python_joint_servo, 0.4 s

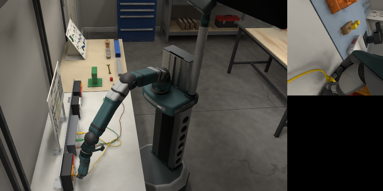R joints -12 65 69 15 -51, 749 134 49, 20 -44 -88, 59 77 -25, 3, tips 15 34 124, 16 59 125, 7 45 63. Torso joints 688. Base. Camera 1075 1021 1256, -52 -61 -59, -78 63 4
arm.servo_j([-0.216, 1.130, 1.196, 0.261, -0.891])
arm.gripper.move(0.003)
arm.move_thumb(0.015, 0.034, 0.124)
arm.move_index(0.016, 0.059, 0.125)
arm.move_middle(0.007, 0.045, 0.063)
torso.move(0.688)
base.move(0.000, 0.000, 0.000)

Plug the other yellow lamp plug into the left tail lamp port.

arm.servo_j([-0.210, 1.141, 1.173, 0.273, -0.896])
arm.gripper.move(0.000)
arm.move_thumb(0.015, 0.048, 0.120)
arm.move_index(0.018, 0.046, 0.121)
arm.move_middle(0.006, 0.044, 0.063)
